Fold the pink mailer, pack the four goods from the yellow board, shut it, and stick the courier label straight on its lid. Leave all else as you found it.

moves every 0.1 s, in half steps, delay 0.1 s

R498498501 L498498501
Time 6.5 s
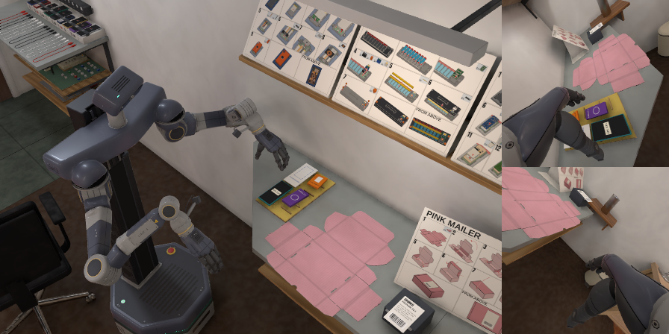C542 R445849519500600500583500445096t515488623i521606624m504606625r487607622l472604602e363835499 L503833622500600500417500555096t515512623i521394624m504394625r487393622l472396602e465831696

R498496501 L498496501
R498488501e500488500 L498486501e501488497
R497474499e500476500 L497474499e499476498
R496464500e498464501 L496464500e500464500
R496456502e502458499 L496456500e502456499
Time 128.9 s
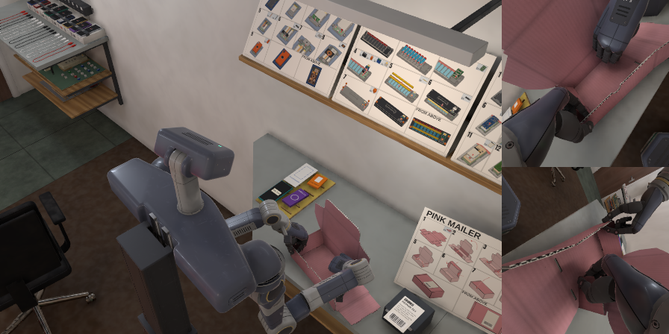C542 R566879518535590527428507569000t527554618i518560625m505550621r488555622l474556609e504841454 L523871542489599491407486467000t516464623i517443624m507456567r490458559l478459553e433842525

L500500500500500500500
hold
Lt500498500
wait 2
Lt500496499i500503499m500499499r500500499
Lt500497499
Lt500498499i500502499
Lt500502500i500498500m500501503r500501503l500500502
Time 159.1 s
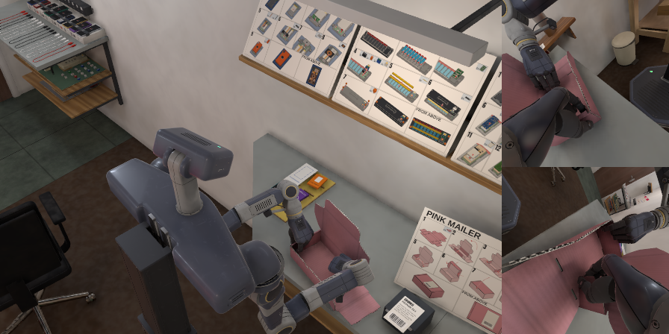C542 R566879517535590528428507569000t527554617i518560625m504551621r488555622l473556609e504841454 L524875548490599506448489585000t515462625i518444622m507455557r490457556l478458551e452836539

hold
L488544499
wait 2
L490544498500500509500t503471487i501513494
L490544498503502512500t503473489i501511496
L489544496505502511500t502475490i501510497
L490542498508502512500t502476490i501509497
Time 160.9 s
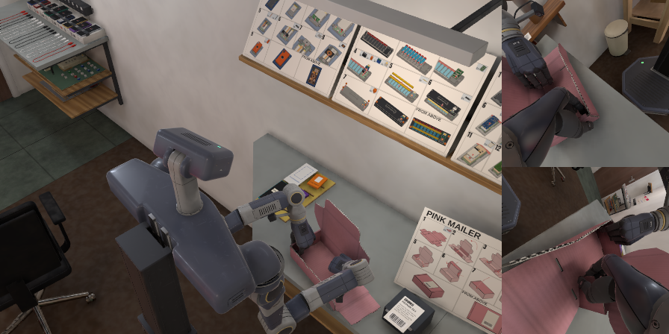C542 R566879517535590528428507569000t527554617i518560625m504551621r488555622l473556609e504841454 L524876547483597518451475584000t515463626i517444622m507456557r490457556l478458551e454836539

hold
hold
hold
hold
L495512504496500502500t503473489i502510496
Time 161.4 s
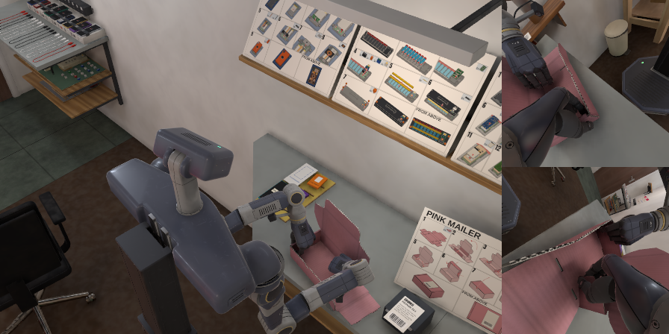C542 R566879517535590528428507569000t527554617i518560625m504551621r488555622l473556609e504841454 L524876547482597518451475584000t515463626i517445622m507456557r490457556l478458551e454836539

L491516504493500503500t505460479i504522489m500500507r500500501l500500501
L491514504492498502500t507454472i506530482
L492506506494498501500t507453471i506530482
L492506506494498501500m499500505r500500499
Ll500500499
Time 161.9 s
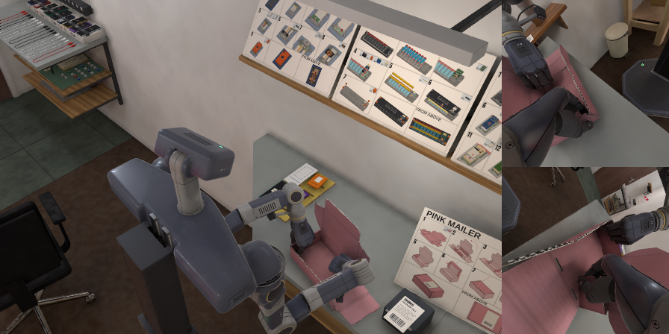C542 R566879517534590528428507569000t527554617i518560625m504551621r488555622l473556609e504841454 L524876547483597515451478584000t515462625i517445622m507455558r490457557l478458552e453836539

hold
hold
hold
L492514506497498503500
L490526507500498504500
L488540508503498505500
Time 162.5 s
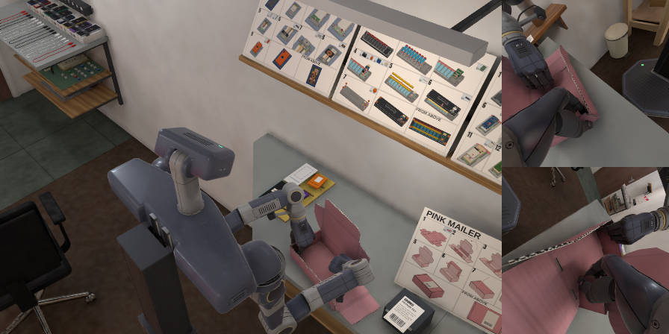C542 R566879517535590528428507569000t527554617i518560625m504551621r488555622l473556609e504841454 L524876547483597517451477584000t514462625i517445622m506455558r490457556l478458551e453836539

L488550508501498506500
L488552508499498507500
L486548509
R497524503 L488546508
L488544508
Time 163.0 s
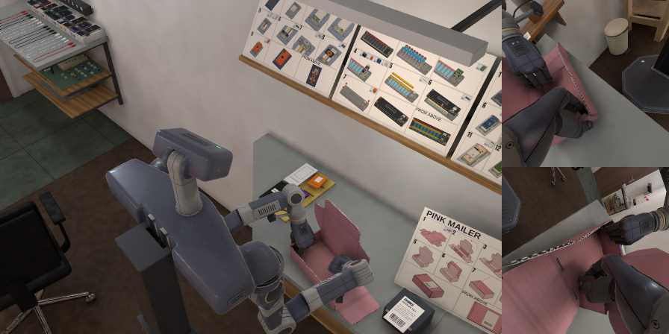C542 R566879517535590528428507569000t527554617i518560625m504551621r488555622l473556609e504841454 L524876547483597519451475583000t515462625i517445622m506456557r490457556l478458551e453836539

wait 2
L488528508494498505500t506459478i505523488
L490514507491498504500t504466484i503517493m500499505
L492500506490498502500t503471488i502512495
L494488505488498499500t503475490i502509496
L494486507485498496500t503478492i502508497m500500504
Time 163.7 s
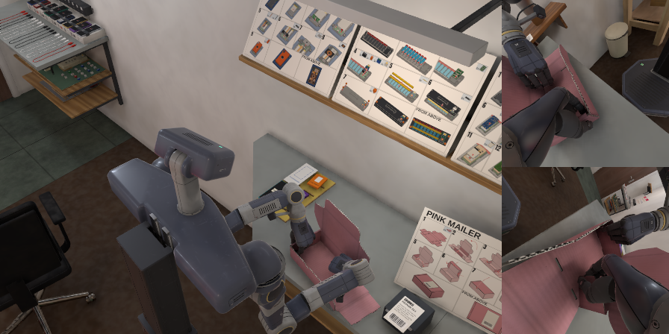C542 R566879518534590528427507569000t527554617i518560625m504551621r488555622l473556609e504841454 L524875547482597515451478584000t514462625i516443623m506454559r490457556l478458551e453836540

L494488505482496491500t503481493i502508497
L495490504482496489500t502484494i501508497
L497492503482498489500t502486495
L499492503480498490500t502488496
L499492503482498491500
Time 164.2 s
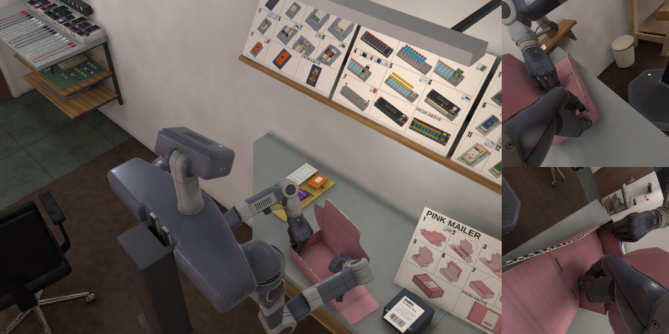C542 R566879518534590527428507569000t527554617i518560625m504551621r488555622l473556609e504841454 L523873548490599502448493585000t514459625i516440624m506454562r490457556l478458551e452837540

L499502503488498492500t502488496i501508497
L499512503491498495500t502489496
L498516501494500496500
L498522501495500498500i501507498
L498530501493498499500t501488496
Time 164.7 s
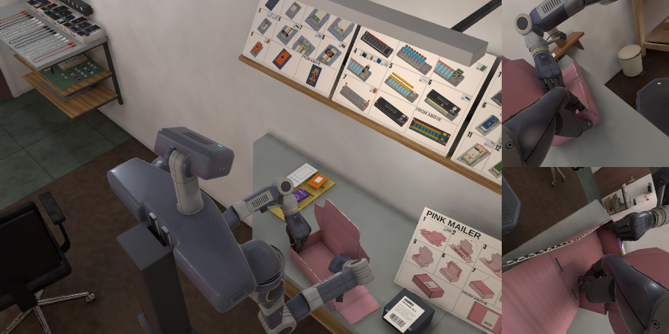C542 R566879518535590527428507569000t527554617i518560625m504550621r488555622l473556609e504841454 L523874548497600491447506585000t515461625i516441623m506453562r490457556l478458551e450837540

L496536502493498499500t501485495i500504499
hold
hold
L495526504495500503500
L495516504492500502500
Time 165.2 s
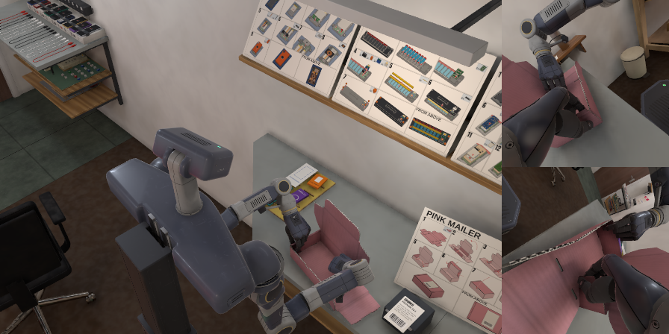C542 R566879517535590528428507569000t527554617i518560625m504551621r488555622l473556609e504841454 L523874548500599488447510584000t515462625i516442623m506453562r490457556l478458551e450837539

L495508504489498501500t501485495
L495500504488498497500
L495498504481496491500
L495498504474496488500t502487496i501506498
L495498504471498485500
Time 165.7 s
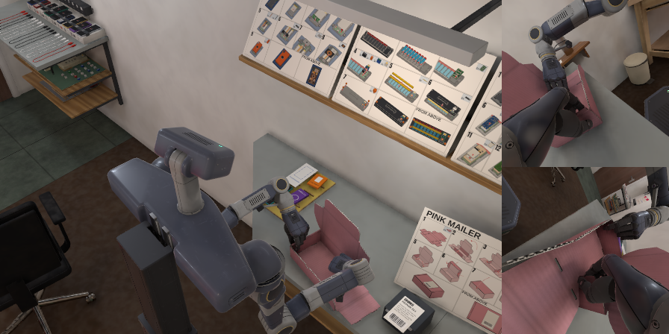C542 R566879518534590527428507569000t527554617i518560625m504551621r488555622l473556609e504841454 L523873548506597476447523582000t514460625i516439624m506454563r490457556l478458551e449838540

L497500503473498484500t502488496
L498504501484498490500t502489496i501508497
L499510498
L501516497
L499522498
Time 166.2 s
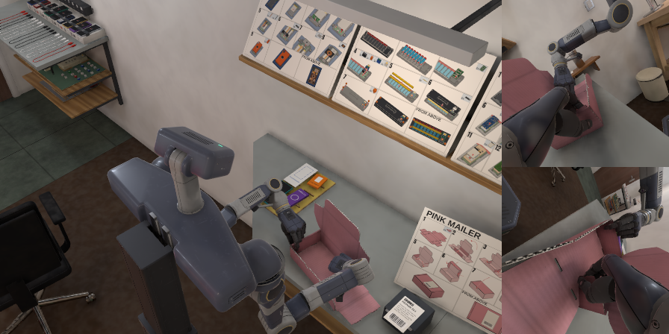C542 R566879518535590527428507569000t527554617i518560625m504550621r488555622l473556609e504841454 L523873549516591462449540576000t515459624i515438624m507454563r490457556l478458551e449837540

L498528496
L500532496t501488496i501508498
L500532496
hold
hold
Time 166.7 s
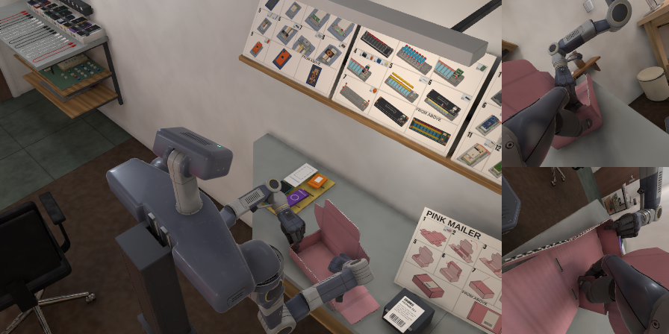C542 R565879518535590527428507569000t527554617i518560625m504550621r488555622l473556609e504841454 L523874549517591462450542576000t515458624i515437625m506453564r490457556l478458551e449837540

hold
hold
L501534493502500510500
L502538490508500512500
L503542488511502515500
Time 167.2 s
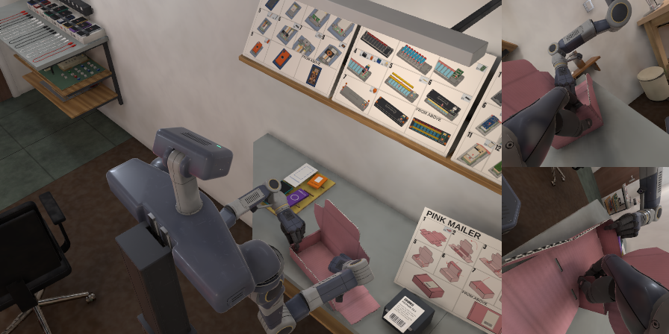C542 R565879518535590527428507569000t527554617i518560625m504550621r488555622l473556609e504841454 L523874549517591462450541576000t515458624i515437625m506453564r490457556l478458551e449837540

L503544488512502516500
L503544488512502516500
L503546488513502518500
L503546488513502518500
L501546488515502517500
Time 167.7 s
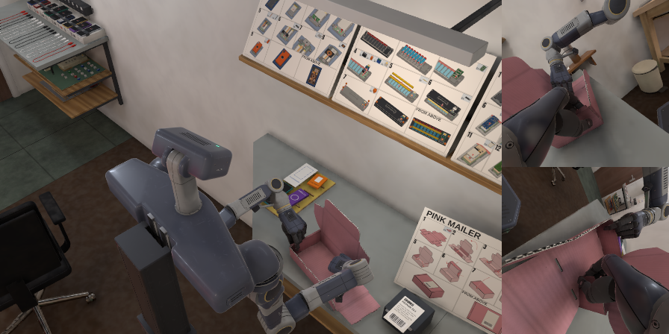C542 R565879518535589527428507569000t527554617i518560625m504550621r488555622l473556609e504841454 L523874549512595471449531580000t515458624i515438625m506454561r490457556l478458551e449837540

L501546488512502516500
hold
hold
L499546489501500513500
hold
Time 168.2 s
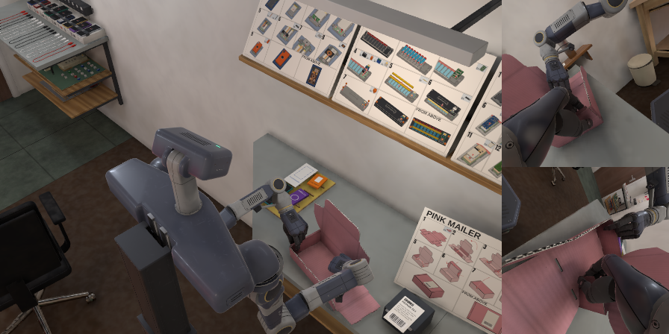C542 R565879518535589527428507569000t527554617i518560625m504550621r488555622l473556609e504841454 L523873549509597478448523582000t516459625i515439625m507455559r490457556l478458551e449837539

hold
L499548494t500489496i501505498
Lt500491497i501504499
L498550496t500492497i500503499
L499550498t500493498i500502500m500500505r500500501l501500501
Li500502500m500501506
L499552498t500494498i501501499r500501502l501501502
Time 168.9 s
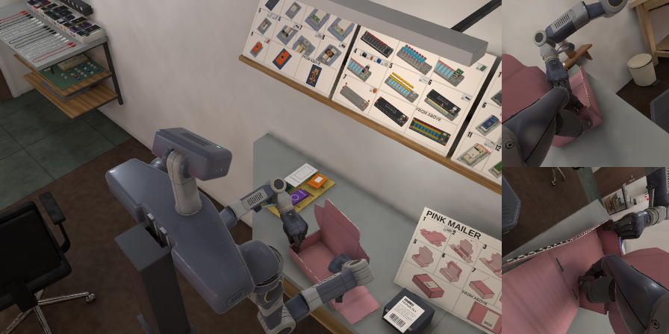C542 R565879517535589528428507569000t527554617i518560625m504551621r488555622l473556609e504841454 L523873549509597478448523582000t516459625i515437625m507455559r490457556l478458551e449837540

L499554498m500501507r500501502
Li500502499l501501502
Lt500495499i500502500m500500507r500500501
Lr500500501
Lr500500501l500500501
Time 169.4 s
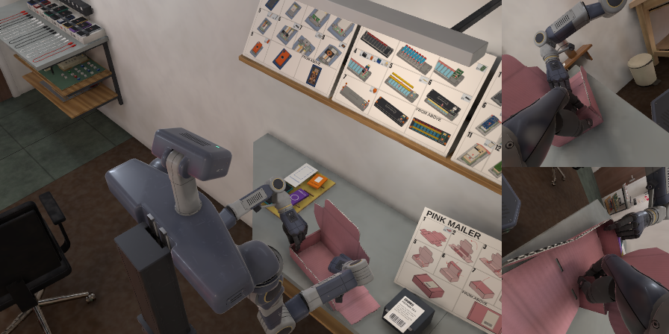C542 R565879517535589528428507569000t527554617i518560625m504551621r488555622l473556609e504841454 L523873549510597478448524582000t516458625i516436625m507456561r490458559l479459554e449837540

Lt499496498
Lm500500507
Lr500500501
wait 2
Lt501491497i501508498
L500552496i501509498m500500503
L500550496t500497499i500503499m500500502
Lt500501500i500499500m500500501
L498548496t500503500i500497500m500500501
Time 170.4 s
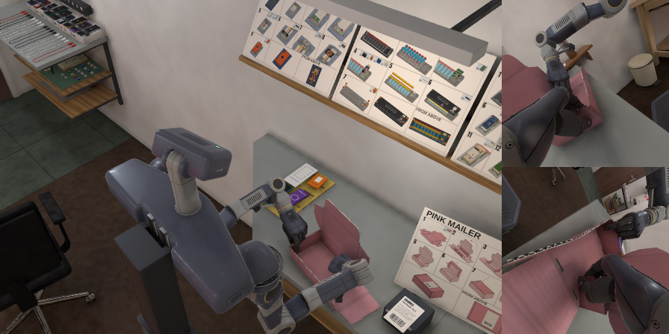C542 R565879517535589528428507569000t527554617i518560625m504551621r488555622l473556609e504841454 L523873549510597478448524582000t515457624i515436625m506457561r490458560l478459554e449837540

Lt500500499i500499500
L497546497t500501500i500498500
L495544498t500504500i500495500
L495542498t500517500i500492500m500501508r500500502l500500502
L495542498501502513500t500514500i500498500l500501503
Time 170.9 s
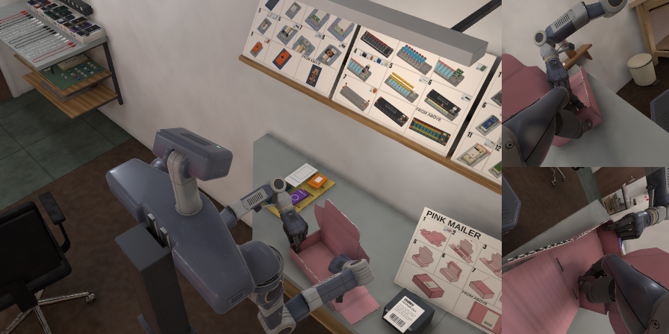C542 R565879517535590528428507569000t527554617i518560625m504551621r488555622l473556609e504841454 L523873549509597478448523582002t515462624i516431625m506457560r490458560l478460555e449837540

L495540498t500514500i500495500m500499514l501502503
L496540495501500513500i500497500m500498513r500500502l501501503
L497538493t500507500m500498513r500500502
Lt500505500i500498500m499497512
L501536488t500506500i500497500m499497511r500501501
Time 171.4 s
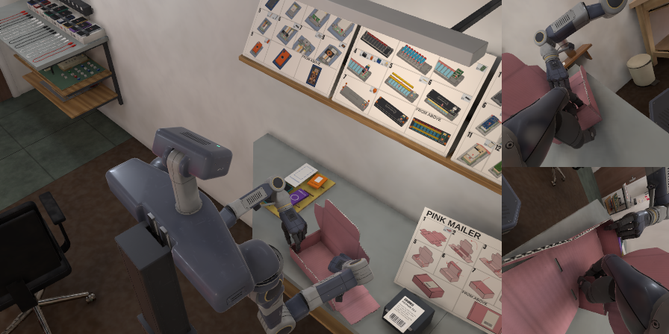C542 R565879518535590527428507569000t527554617i518560625m504550621r488555622l473556609e504841454 L522873550508597478448523582022t515479624i515425625m507460569r490458564l479461559e449837540

L501534488t500505500i500496500m499496511r500501501
L500534487501494513500t500505500i500495500m500494511
L501534484502486514500t500504500r500501501
L502534481504482514500t500505500i500495500m500493510
L504534480506482513500m499492510
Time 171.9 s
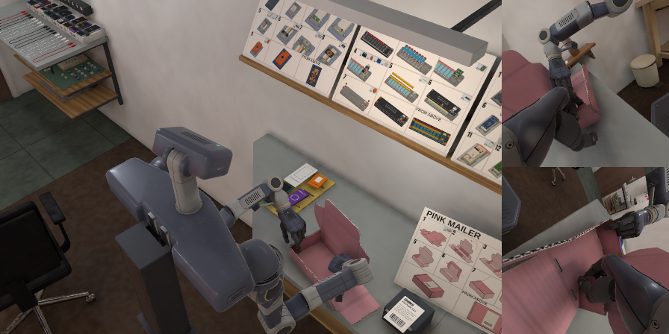C542 R565879518535590527428508569000t527554617i518560625m504550621r488555622l473556609e504841454 L521873550509597477441524577032t515486624i515420625m507459574r490460565l479461559e446839538

L505534482504480514500t500507500i500494500m499492510
L505534482502476514500t500503500i500497500m499492509
L506534480501470513500t500503500i500498500m499493508
L507534481501468513500t500502500i500498500m499494507
L507534481502466514500
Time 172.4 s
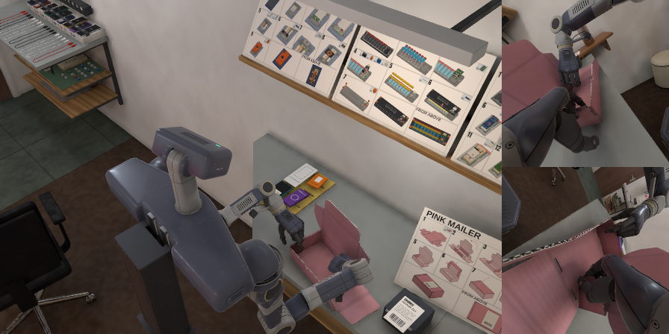C542 R566879518535590527428508569000t527554617i518559625m504550621r488555622l473556609e504841454 L521873549513597478425524562042t515492624i515414625m506456576r490460566l479461559e440841532

L507534481502466514500
L507534481500466515500m500495507
L506534484500466513500
L507534486500466513500
L508534488498466514500m501497506
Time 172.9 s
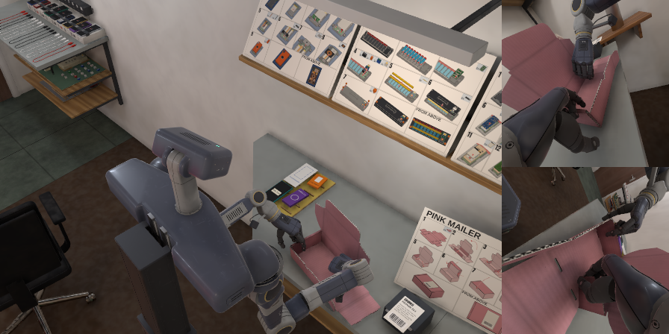C542 R566879517535590527428508569000t527554617i518559625m504550620r488555622l473556609e504841454 L522873547518597483407523529046t515494624i515412625m505454576r490460566l479461559e428843523

L509534487497466512500m501498506
L508534490499466512500m501499506
L507534492497466512500m500499506
L506534493496466511500m499498507
L506534493495466509500m499499507
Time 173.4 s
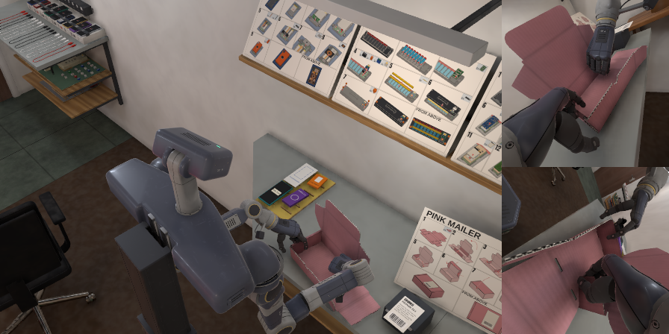C542 R566879517535590527428507569000t527554617i518559625m504550621r488555622l473556609e504841454 L523873546522597488402521496045t515494624i515412625m507455574r490460566l479461559e420842518

L506534493495466509500
L506534493495466509500m500499507
L504530489494468507500
L503530488494480507500m500500506
L503528488i499500500
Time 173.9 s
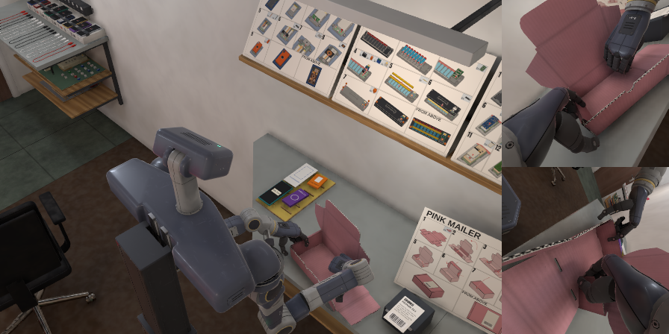C542 R566879518535590527428507569000t527554617i518559625m504550620r488555622l473556609e504841454 L524874546525597493409521465045t515494624i516412625m507455574r490460566l479461559e416842517

Li498500500
Lm499501506
Li497500500
hold
hold
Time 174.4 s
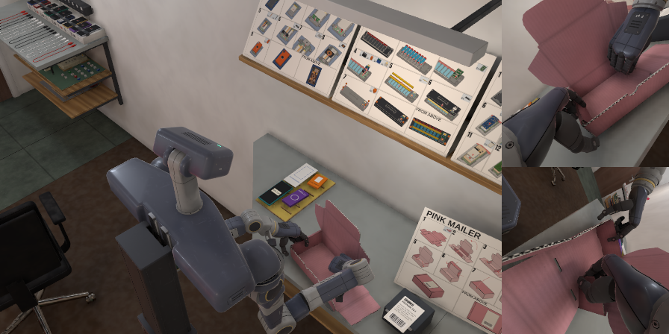C542 R566879518535590527428507569000t527554617i518559625m504550620r488555622l473556609e504841454 L525874546524597493409520464044t515494624i516413626m506456574r490460566l479461559e416842517

Lm500501506
L500522487i497499499
R496526500 L499512487
L499504489i496499499
R495528498 L502494490i496499500m500501504
L505490491503494505500
